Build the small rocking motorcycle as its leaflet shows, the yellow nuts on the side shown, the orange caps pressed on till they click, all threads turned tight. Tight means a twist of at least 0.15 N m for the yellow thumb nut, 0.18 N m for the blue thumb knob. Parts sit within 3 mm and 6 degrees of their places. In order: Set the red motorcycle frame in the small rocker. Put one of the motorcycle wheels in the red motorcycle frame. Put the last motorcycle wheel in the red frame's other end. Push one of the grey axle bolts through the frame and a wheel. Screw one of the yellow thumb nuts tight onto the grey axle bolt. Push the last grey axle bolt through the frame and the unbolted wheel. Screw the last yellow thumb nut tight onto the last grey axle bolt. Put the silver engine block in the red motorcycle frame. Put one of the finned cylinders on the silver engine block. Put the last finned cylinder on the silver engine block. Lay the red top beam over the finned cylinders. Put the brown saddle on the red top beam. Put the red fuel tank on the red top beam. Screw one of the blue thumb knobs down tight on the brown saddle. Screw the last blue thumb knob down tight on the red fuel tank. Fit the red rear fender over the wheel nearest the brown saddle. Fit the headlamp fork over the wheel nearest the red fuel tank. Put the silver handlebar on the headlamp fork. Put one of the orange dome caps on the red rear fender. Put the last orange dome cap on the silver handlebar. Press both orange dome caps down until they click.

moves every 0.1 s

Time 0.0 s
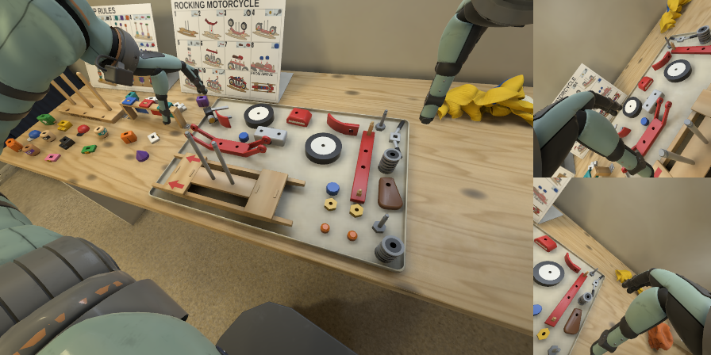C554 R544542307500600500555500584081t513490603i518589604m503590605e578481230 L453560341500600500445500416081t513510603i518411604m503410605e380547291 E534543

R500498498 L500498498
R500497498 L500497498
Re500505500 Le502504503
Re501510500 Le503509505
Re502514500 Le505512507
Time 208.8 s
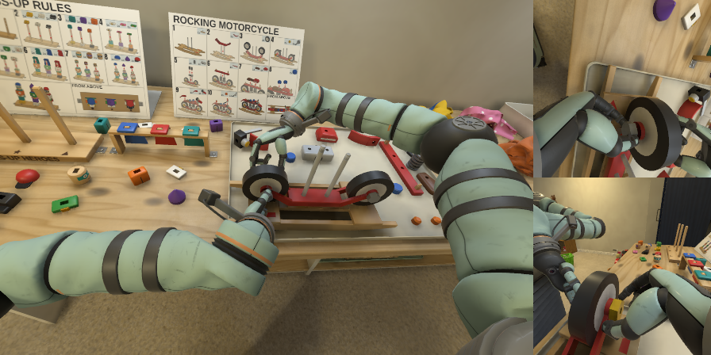C547 R512588335499570428400493495024t513514604i513564605m506537562e581544315 L512589319539505592513401499008t514475604i513446605m506463552e430570267 E475531

R504500499498501532500 L499500498502500478500t501471486i505529485
R503501499498501524500 L499500499502501484500
R501500498499501514500 L500500499501501491500
hold
Rt498501500
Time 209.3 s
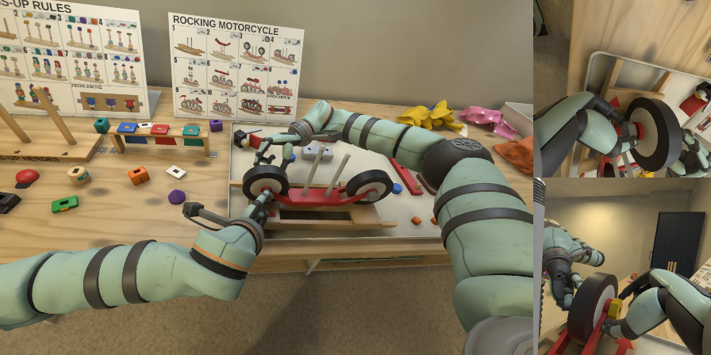C547 R512587336473563428410458496024t514514604i513564605m506537562e586552313 L512589319539493592488401498008t512475604i513446605m506463552e425578262 E475531

hold
hold
Rt497501500
R499501498t498505500i500495500 Lt504471487
R498502498500499500500 L499498499
R498501499i500495500 L499497500
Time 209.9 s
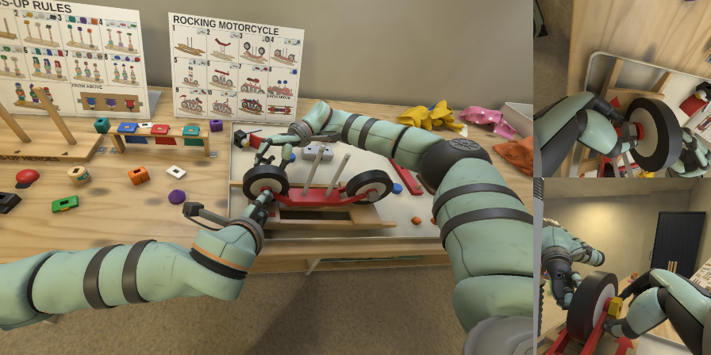C547 R512588336474563427410458496019t512517604i513561605m506537562e585553313 L512589319539493592488401498009t512475604i513446605m506463552e425578262 E475531

Rt500504500i500495500
Rt500504500i500495500 L500498499
Ri500501500
R500499498501500495500t500504500 L500498498500499504500
R498498498501500486500t501505499i501492498 L500498499500499510500
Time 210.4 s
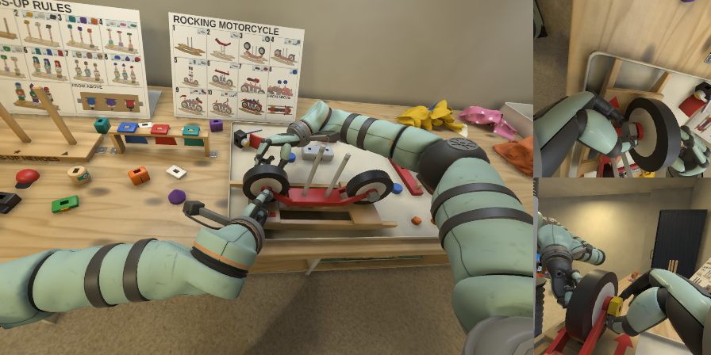C547 R512589336476564427408460495014t512521604i513560605m506537562e585552314 L512589319539494592490400498009t513475604i513446605m506463552e426577263 E475531

R497497498501500476500t502517495i503479494m500500498e487480505 L500497499500500517500
R496498498502500468500t504527489i505469488m500500497 L499496499499500523500e516480512
R495498498503500463500t504530487i505469486 L499496499498500527500
R495499498502500461500m500500497 L500497499498500528500
R495499498503499460500 L500496500499500528500
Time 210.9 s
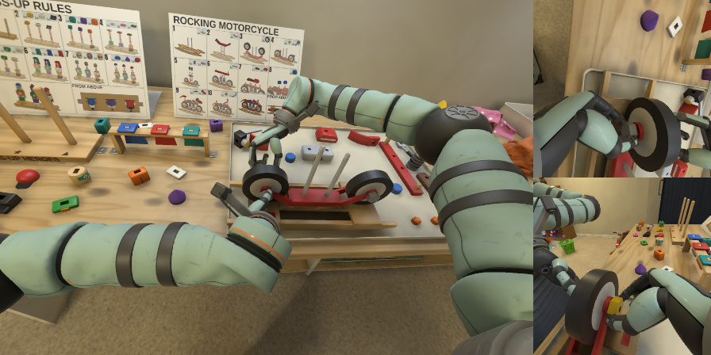C547 R511589336517568429402520495011t513523604i513557605m506537559e574540317 L512589319538513592533406500009t513475604i513446605m506463552e435565269 E475531

R495499498503499460500m500500497 L500496499499500527500
R495500498503499461500 L501496499499499527500
R495501498502499461500 L501497499499499528500
R496502498502499461500m500500497 L501497499499500528500
R497503497502499461500 L501496499499500527500
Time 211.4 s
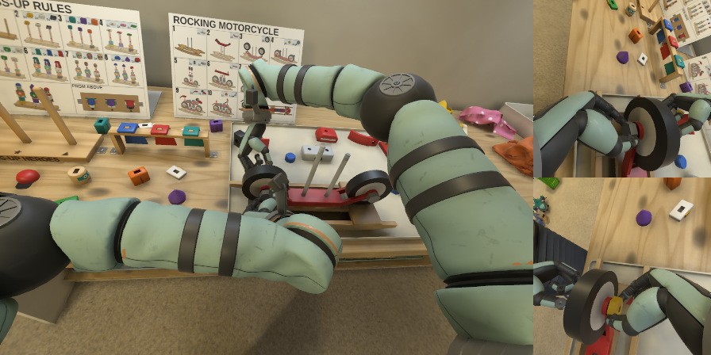C547 R511589336561539431443582496011t513523604i513556605m506537556e547533318 L512589319525532591577436501009t514476604i513446605m506463552e450554273 E475531

R497503497502499465500 L501496498499500524500
R497502497502499472500 L501497498499500519500e519497498
R498501497501499482500m500501499 L501498498499500513500
R498500496501499493500
R499500496
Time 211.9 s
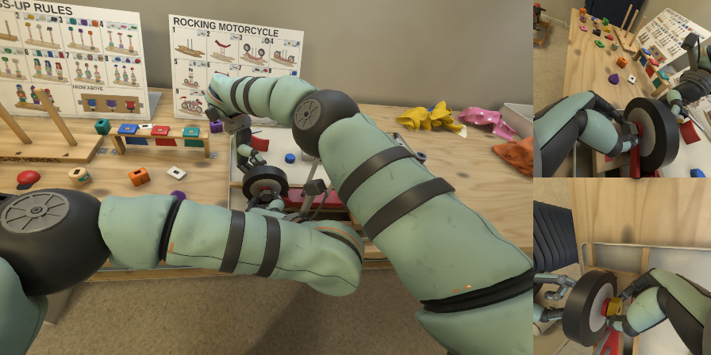C547 R511590337572512432483598499011t512522604i514556605m506537553e526539313 L512589320514540591593463502009t514476604i513446605m506463552e460550272 E475531

R500500496499499500500
L499498498
hold
hold
R499499496t502516495i502484495 L500499497
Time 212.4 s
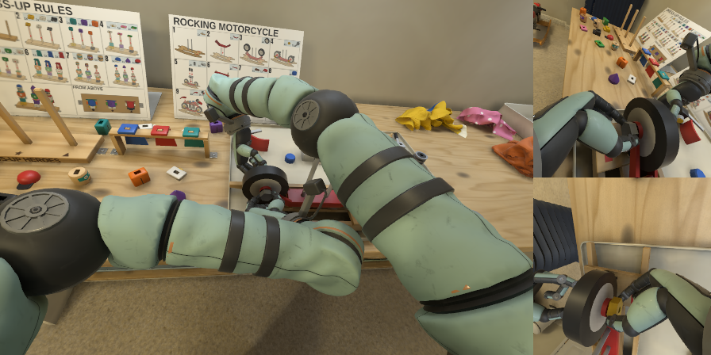C547 R510590337573511432484599499012t512522604i514556605m506538553e526539313 L512589320514540591593462502009t514476604i513446605m506463552e459550272 E475531

Rt500499500i500499500 L500499497501500499500
Ri500501500 L499498497
R500499496499500503500t500499500i500501500 L499498497e498498501
R501498495499500510500t500499500i500502500 L499498497501500494500e493496501
R502497496498500519500t500499500i500503500 L499498498501500487500
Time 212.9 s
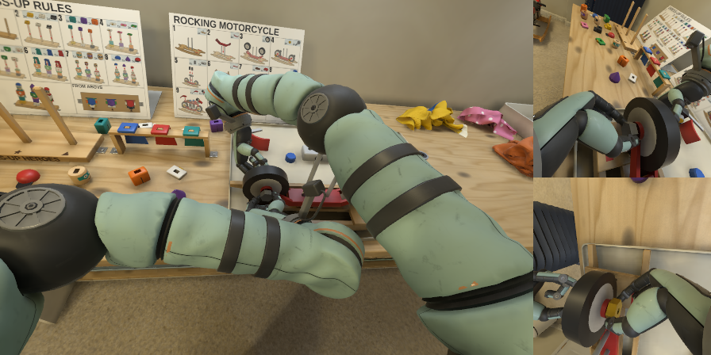C547 R511589336572514432480598498016t512519605i513557605m506538553e530536314 L512589319515539591592460502009t514476604i513446605m506463552e459548272 E475531

R503495497498501529500t500494500i500506500m500499503 L499499498501500480500
R503495497498501536500t501495500m500499506 L498500498501500474500
R502494498498501539500m500498506 L498499499501501472500
R502495498498501540500m499500505 L498500499501501473500
R504495498498501540500i499501500m499500504 L498500499502500473500
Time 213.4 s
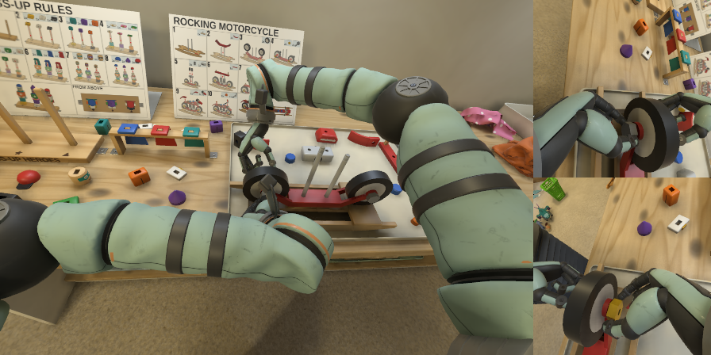C547 R511589336548554431423563495023t513514605i513563605m506536559e559534318 L512589319531526591562422501009t514476604i513446605m506463552e444557272 E475531

R505496498498501540500e544515498 L499500498502500472500
R505497499497501540500 L499500498501500473500
R505497499497501540500t500501500 L499500499501500473500
R505499499498501540500 L499500499502500472500
R505500498498501539500 L499501498502501473500
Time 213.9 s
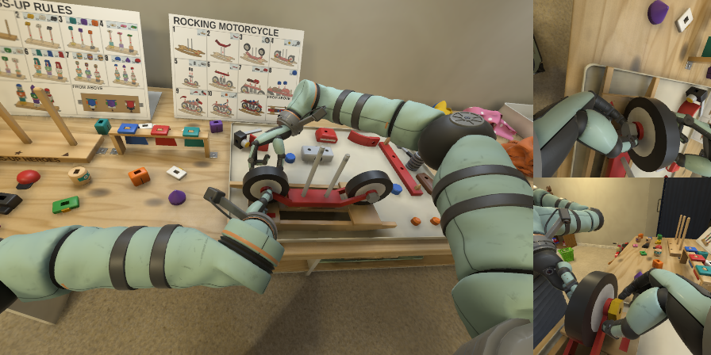C547 R511588336499570429400493495023t513514605i513564605m505536562e580544315 L512589319539504592514401499009t513476604i513446605m506463552e430569267 E475531

R504500498498500532500 L499500498502501478500
R503500499498500524500 L499499498501500484500
R501500498498501514500 L499499499501500491500
R500500498
R500500498500500501500
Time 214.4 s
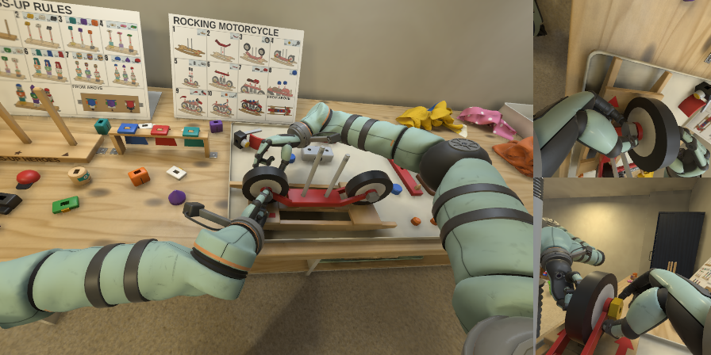C547 R512588336473563427410457496023t513515604i513564605m505536562e585553313 L512590319539493592488401497009t513476604i513446605m506463552e425577262 E475531

R500499498
hold
L500498498
Le502511496
Le505521492
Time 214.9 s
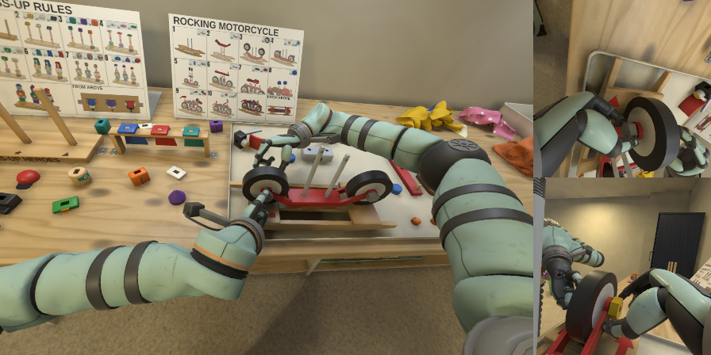C547 R512589336473563427410457496023t513515604i513564605m505536562e585553313 L512589319539493592488401497009t513476604i513446605m506463552e426578262 E475531

Rt500503500i500497500 Le505521491
R499497499500500499500t500505500i500495500 L500499499500500500500
Ri500495500
R500498499t500504500i500495500 L500498499
R500498499t500504500i500495500
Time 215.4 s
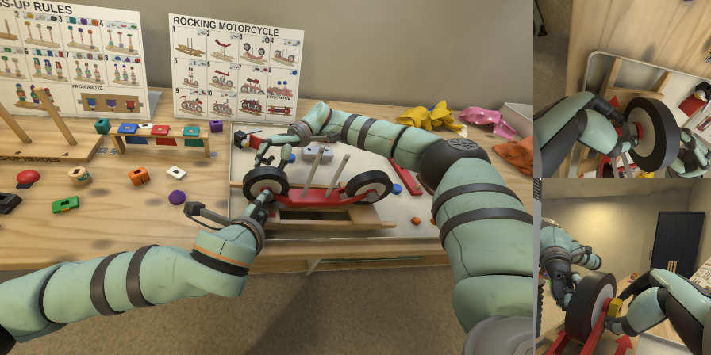C547 R512588336473563427409458496015t513520605i513559605m505536562e585552314 L512590319539493592488401497009t513476604i513446605m506463552e427584260 E475531

Rt500504500i500495500
R499498498501499497500t500501500i500498500 L499498499500500501500
R498498498501499489500t501513496i502487496m500500499 L499498499500500507500
R497498498501500481500t503524492i504476491m500500498 L499497499499500514500
R496498498502500471500t503531487i505469486m501500497 L500497499499500521500
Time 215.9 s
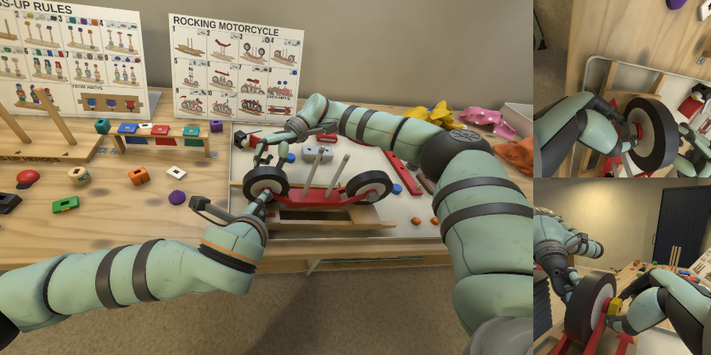C547 R512588336488568428403478495011t513523604i514557605m505536560e583549314 L512589319539500592503400498009t513476604i513446605m506463552e429580262 E475531

R496497498502500464500 L500497499499500526500e519481514
R495498498502500461500t503530487m500500497 L500496499499500527500
R495499498503500461500 L500496499499500527500
R495500498503499461500m500500497 L500496499499499528500
R495500498503499461500 L501496499499499528500
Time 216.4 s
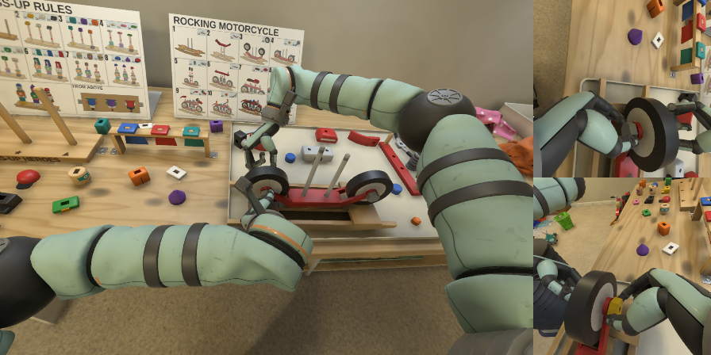C547 R511589336538560430413550495011t513523604i513557605m505536556e567536318 L512589320534521592553415500009t514476604i513446605m506463552e440569269 E475531

R496501498503499461500 L501497499498500527500
R496502498502499460500m500500498 L501497499498500527500
R497503498502499460500 L501497499499500528500e526475505
R498503498502499462500 L501497499499500527500e526463505
R499502498502499469500m500501499 L501497499499500521500e523468503
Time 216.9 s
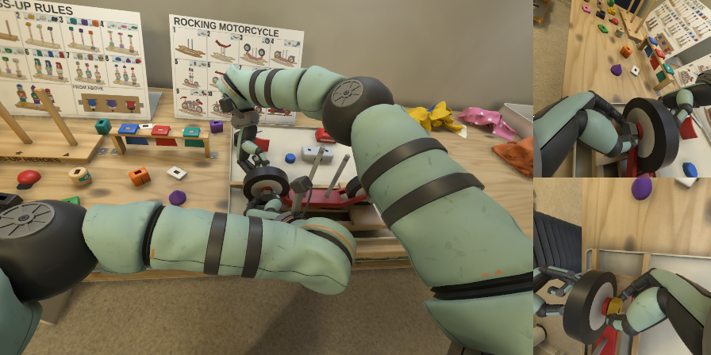C547 R511589337570521431469595498011t513523604i513557605m505536554e537535316 L512589320519537591588453501009t514476604i513446605m506463552e455555272 E475531

R498502497501499478500 L501497498499500515500e515487500
R499501497501499489500 L500497498500500508500
R499499496
L500498497500500500500
R501499496
hold
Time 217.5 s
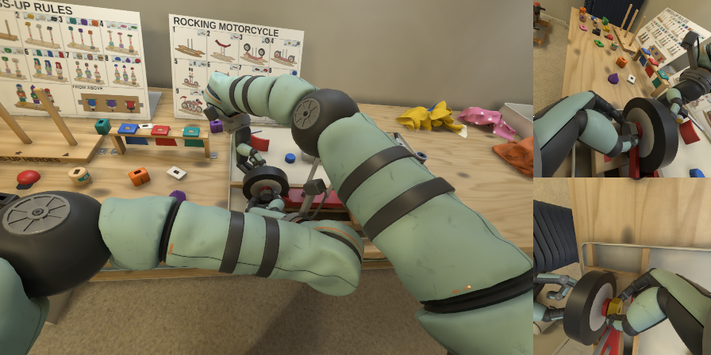C547 R510589336572512432483599499011t513523604i513556605m505537553e526539313 L512589320514540591593462502009t514476604i513446605m506463552e459551272 E475531

Rt503521493i503478492m500501499
R502500496t501506499i501493499m500500499 L500498497
R502500495499500500500t500499500i500501500m500499500 L500498496e500497501
Rt499499500i499501500m500499501
R502499496500500502500t500499500i500502500 L500498498500500498500
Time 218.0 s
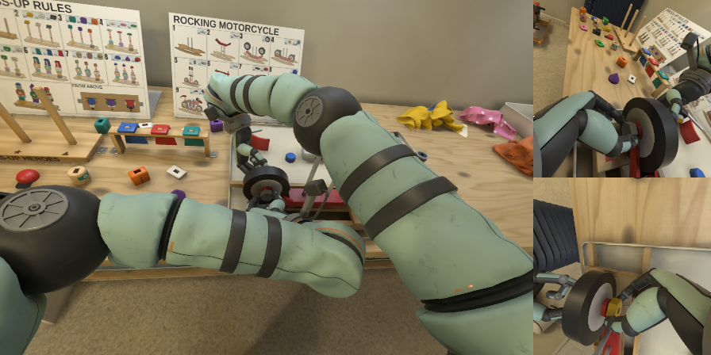C547 R511589336572511432483599498015t513520605i513558605m506537553e527538313 L512589319514539591592462502009t514476604i513446605m506463552e460549272 E475531

R502498496499500510500t500499500i500502500 L499498498500500492500e492500501
R502496496499500520500t500494500i500507500m500500502 L499498498501500486500
R503495497499500530500t499493500i499505500m500500505 L499499498501500480500
R502494498498501537500t499495500m500500505 L498500498501500474500
R502494498498501539500t500498500m500500505 L498500498502500472500
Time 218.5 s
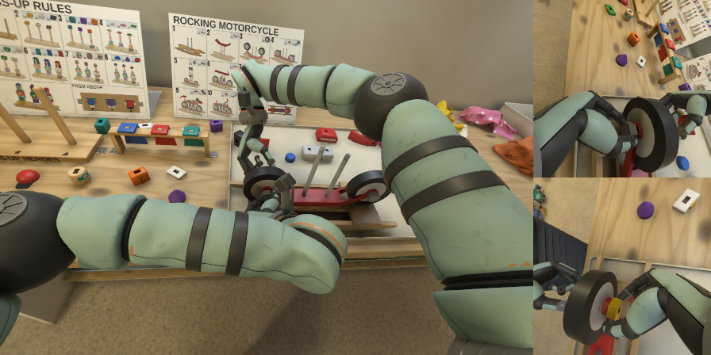C547 R511589336559543432438578496024t513514605i513564606m505537558e548533318 L512589319527531591573432501009t514476604i513446605m506463552e451553273 E475531

R503494498498501539500t500501500m500500504e552506502 L498499498502500473500
R504495498498501540500 L498499499501500473500
R504496499498501540500m500500502 L498500499501500472500
R505497499497501540500 L499500499502500472500
R505498499497501540500 L499500499502500473500
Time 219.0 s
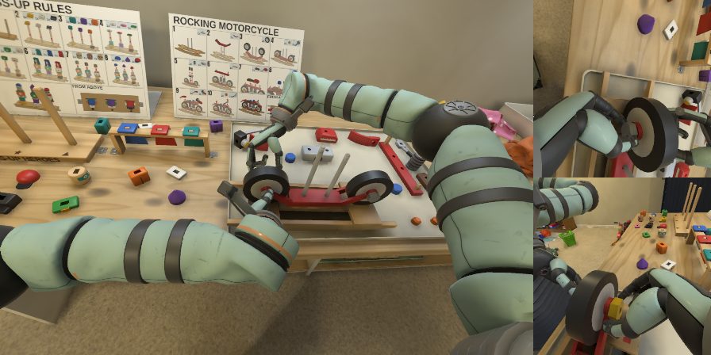C547 R512588336514569429401514494023t513515605i513564606m505536562e574539317 L512589320537511592528404500009t513476604i513446605m506463552e435564269 E475531

R505498499497501540500 L499500498502501473500
R505499498498501538500 L499500498502501474500
R504500498498501531500 L499500498501500478500
R502500499498501523500 L499500498501500484500
R501500498499500513500 L499499498501501492500
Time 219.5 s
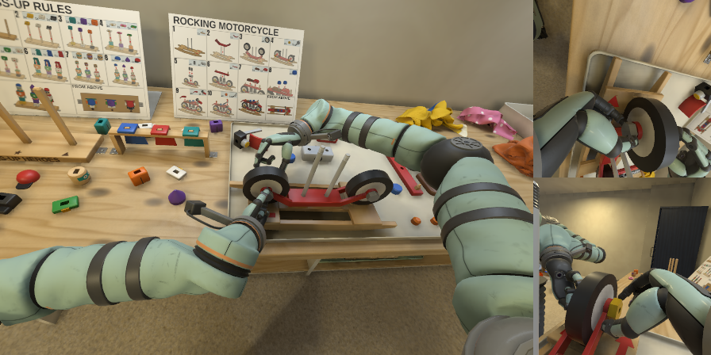C547 R512588336476565427408461496023t513514605i513564606m505536562e585552313 L512589319538494592490401498009t513476604i513446605m506463552e426576263 E475531

L499499499
hold
Rt498499500
L500498498e502505498
Le504514495
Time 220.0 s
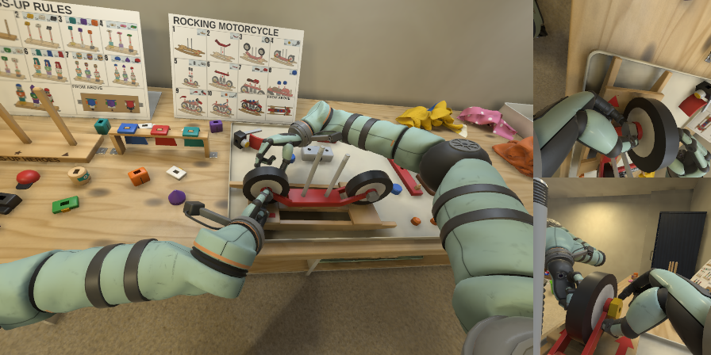C547 R513588336474563427409458495022t514515605i513564606m505536562e585553313 L512589319539493592489401498009t513476604i513446605m506463552e425577262 E475531

Le506520492
R498501498t498503500i500495500 Le506519492
R497500498t500505500i500494500 L500498500501499499500
R497499498500501500500t500505500i500494500
Rt500505500i500494500
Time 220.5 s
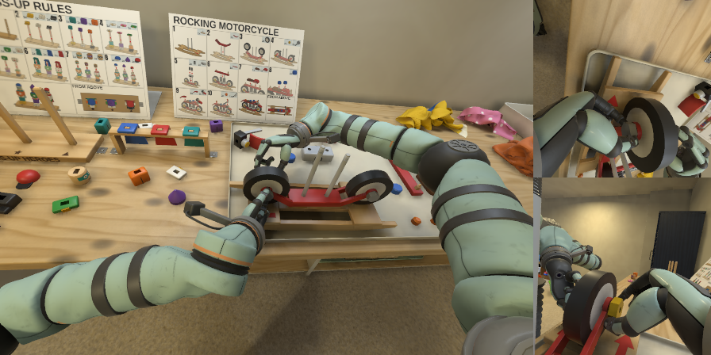C547 R512589336474563427410458496017t512519605i513559606m505536562e585553313 L512589320538493592488401497009t513476604i513446605m506463552e428584259 E475531

Rt500505500i500500499
Rt500505500i500501500
R499499499500500497500t501508498i501489497 L499498499500500502500
R498498499500500489500t502519494i503476493m500500498 L499498499500500508500
R497497498501500480500t504528488i506467486m500500497 L500497499499500515500
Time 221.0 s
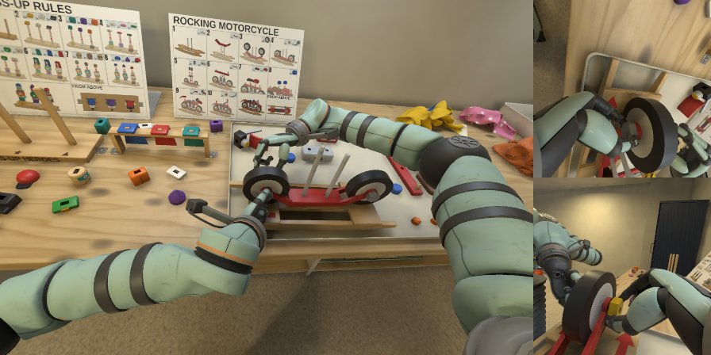C547 R512589336481566427405468496012t512522605i512556605m506536561e584552314 L512589320539496592496400498009t513476604i513446605m506463552e428583260 E475531

R496498498502499470500t504530487i506469486 L500496498499500522500
R495498498502499463500t504531486i506469485m500500497 L500496498499500526500
R495498498502500461500t503531487m500500497 L500496499499500527500
R495499498503500461500 L499496499499499528500
R495500498503499460500m500500497 L500496499498499528500
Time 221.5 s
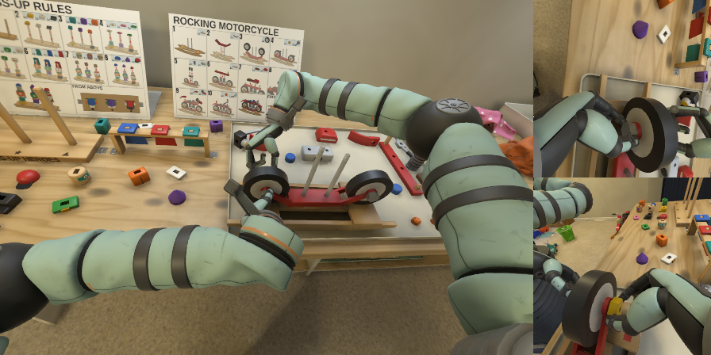C547 R511589336524566429405530495011t513522604i513556605m506537557e572539317 L512589320536515592540408499009t514476604i513446605m506463552e438571268 E475531

R495500498502499460500 L501497499498500528500e526485508
R495501498503499461500 L501497499499500528500
R496502498503499461500m500500498 L501496499499500527500e526481506
R497502498502499461500 L502497499499500527500e526466507
R497503498502499463500 L501497499499499526500t500470487e526465505
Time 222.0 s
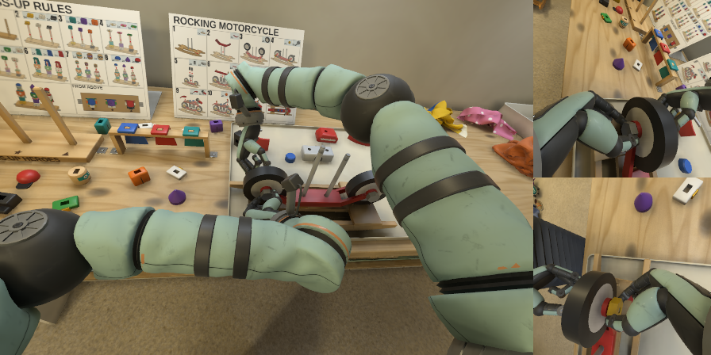C547 R511589336566529431458590497011t513522604i513555605m506537554e543534317 L512589320521535591584446501009t515476604i513446605m506463552e452559272 E475531

R498502497502499469500i505470486m500501499 L500496498499499521500
R498501497501499478500 L501497498499500515500
R498500497500499489500 L501498498500500507500
L500498498500500502500
hold
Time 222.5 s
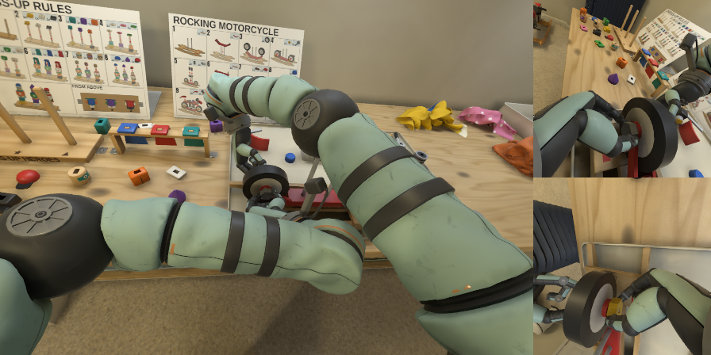C547 R510589336572511432484599499012t512522604i513555605m506537553e526539313 L512589320513539591593463503009t514476604i513446605m506463552e460552272 E475531

hold
R500499496500499501500t502522493i503479492 L500499496500501499500
R500499495t500505499i500495499 Le497497500
Rt500499500i500501500 L499499496500501499500
R501499496499500503500t500499500 L499499496500501498500
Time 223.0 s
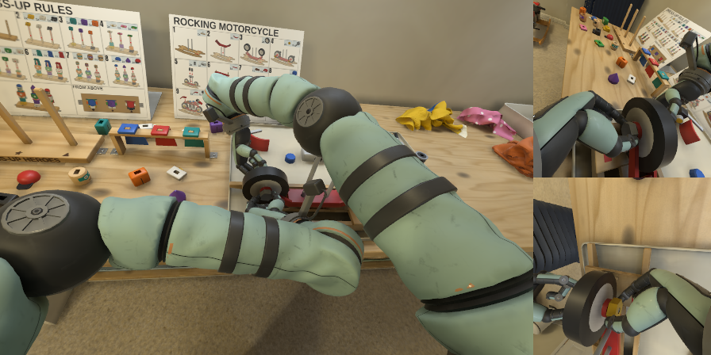C547 R510590336573512432483599499015t513520605i513557606m506538553e527538313 L512589320514539591593462502009t514476604i513446605m506463552e459551272 E475531

R501498496499500510500t500499500i501501500 L500499497500501493500e492500501
R502497496498500519500t500498500i500502500 L500499498501500486500
R503496497498500529500t500494499i500507500m500499502 L499499498501500480500
R503495497498501536500t500494499m500500505 L498499498501500475500
R502494498498501539500m500500505 L498500499501500472500
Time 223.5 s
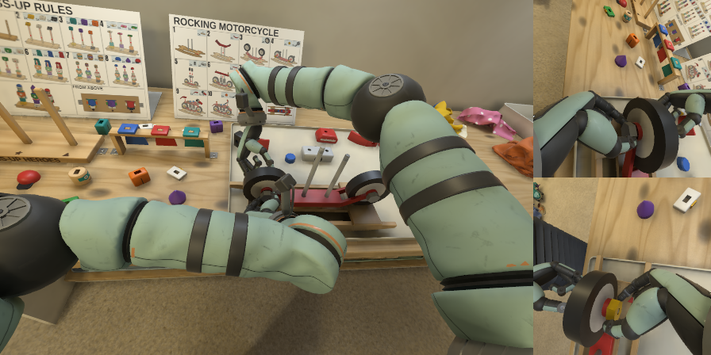C547 R511589335559543432439579496023t512514604i513563606m506537556e547533318 L512589320527531591574433501009t511476604i513447605m506463552e451554273 E475531

R503495498498501540500t500499500m500500505 L499500499501500472500
R504495498497501540500m500500505e549512500 L499500498501501473500
R504496499497501540500e542515497 L499500498502501473500
R504497499498501540500t500501500e539521495 L498500499502500472500
R505497498498501540500 L499500499501500472500t505470487
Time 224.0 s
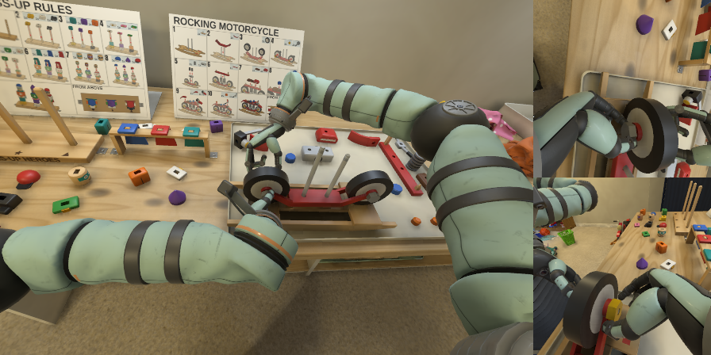C547 R511588335515570430401516495024t512514604i513564606m506537562e574539317 L512590320538511592529404500009t511476604i514447605m506463552e435565269 E475531

R506499498497500540500 L500501498501500473500
R505500499497500539500 L499500498502500474500
R504500499498501532500 L499500499502501478500
R503500499498501524500 L499499499501501483500
R502500498498500514500 L499499498501500491500
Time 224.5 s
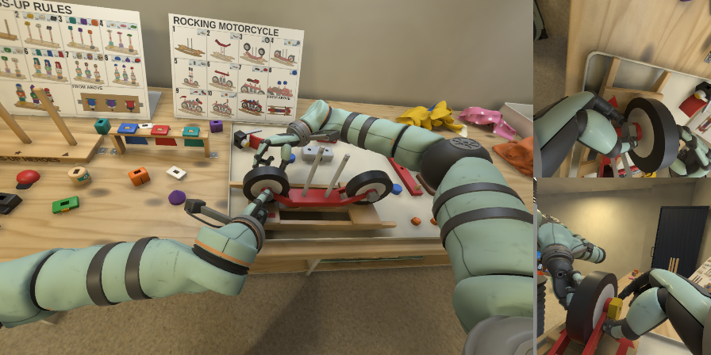C547 R512588336476565428408461495024t512514604i513564606m506537562e585552313 L512590320539495592490400498009t512476604i514447605m506463552e426577262 E475531

hold
R499498498500500501500
hold
hold
Lt506469486i505528486e503511496
Le506521492
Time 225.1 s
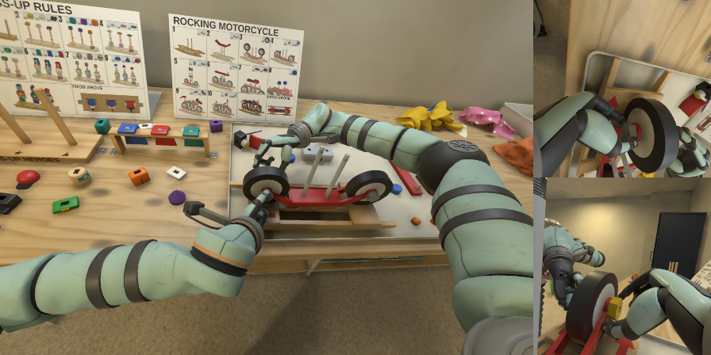C547 R512589336473563427410457495024t512514604i513564606m506537562e585553313 L512590320539493592488401498009t512476604i514447605m506463552e426580261 E475531

Rt501503501i500496500 Le506520491
Rt501505501i500495500 L500498499
R499497499500501499500i500495500 L500498500
Rt501506500i500494500
Rt500506500i499494500
